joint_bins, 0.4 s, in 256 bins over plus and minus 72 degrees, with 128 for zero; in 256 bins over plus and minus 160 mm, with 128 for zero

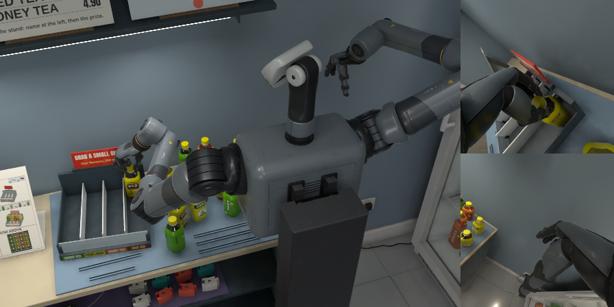R joints 49 130 -42 128 -73 47 -153, 440 -299 497, 0 0 -100, 100 -1 0, 96, tips 17 -13 122, 29 106 123, 6 107 125, -18 107 121. L joints 25 34 -29 77 4 -86 92, 621 389 168, 1 2 -100, -40 -91 -2, 23, tips 17 -28 123, 25 -68 124, 6 -67 124, -13 -42 57. Torso joints 916. Camera -858 415 1476, 73 -20 -66, -28 -96 -3

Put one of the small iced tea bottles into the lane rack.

128 129 128 129 128 128 128 255 128 128 128 128 128 128 128 128 128 128 128 128 123 133 132 145 130 117 127 105 128 136 128 129 123 128 128 122 128 128 129 132 128
